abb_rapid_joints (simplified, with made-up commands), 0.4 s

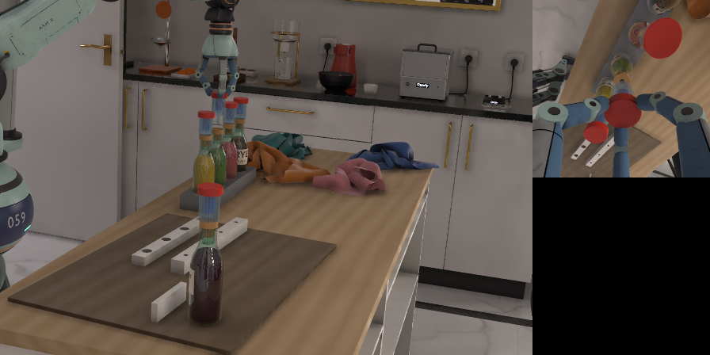R joints -57 46 53 -7 80 58, 370 525 288, 3 -5 -100, 100 -1 3, 35, tips 0 -24 145, 23 13 146, -23 13 146. Torso joints 319. Base. Camera 1033 -1460 604, -25 94 -25, 96 27 6
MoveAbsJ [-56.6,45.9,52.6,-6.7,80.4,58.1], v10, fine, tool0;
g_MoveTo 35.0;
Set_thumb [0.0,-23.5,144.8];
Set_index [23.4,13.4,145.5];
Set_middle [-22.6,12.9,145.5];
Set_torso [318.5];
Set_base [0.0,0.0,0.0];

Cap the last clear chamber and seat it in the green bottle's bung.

MoveAbsJ [-56.5,45.9,53.1,-6.6,79.9,58.1], v10, fine, tool0;
g_MoveTo 20.2;
Set_thumb [0.0,5.7,128.7];
Set_index [-13.9,-8.0,119.5];
Set_middle [14.6,-8.4,118.4];
Set_base [0.0,0.1,0.0];
